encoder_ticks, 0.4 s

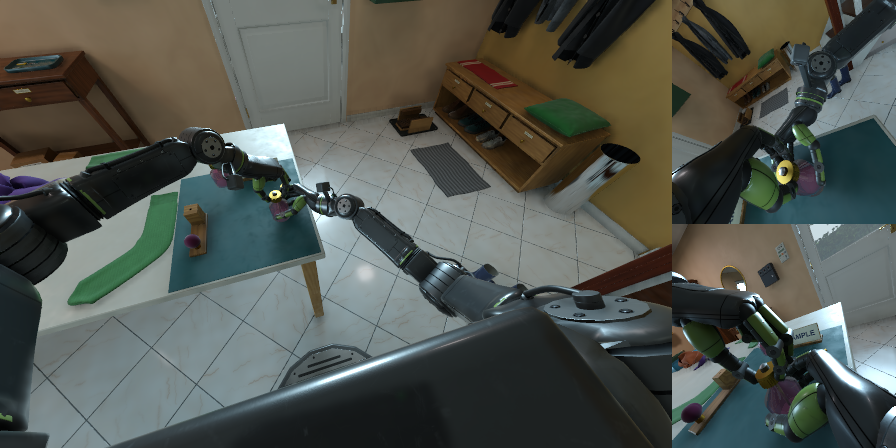R joints 26 15 -33 79 74 -31 21, 561 25 42, 0 91 -41, 100 3 7, 45, tips 17 15 125, 21 74 125, 4 76 125, -11 75 121, -28 71 109. L joints 82 25 -91 75 100 -49 -29, 559 20 95, 2 0 -100, -31 95 0, 25, tips 15 -26 124, 24 -66 126, 7 -67 125, -10 -42 56, -22 -41 51. Torso joints 413. Base. Camera 93 -20 570, 56 -16 -81, -28 -96 0
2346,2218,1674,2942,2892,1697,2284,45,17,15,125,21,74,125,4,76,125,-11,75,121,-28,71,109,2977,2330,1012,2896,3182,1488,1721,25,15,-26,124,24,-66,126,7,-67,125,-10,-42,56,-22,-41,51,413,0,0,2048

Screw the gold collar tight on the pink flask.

2346,2220,1674,2942,2890,1693,2289,31,19,57,111,20,52,119,5,61,121,-11,70,121,-28,71,109,2939,2197,1134,2614,3314,1186,1193,10,15,-37,121,23,-58,124,6,-61,123,-11,-42,56,-21,-41,52,411,0,0,2048
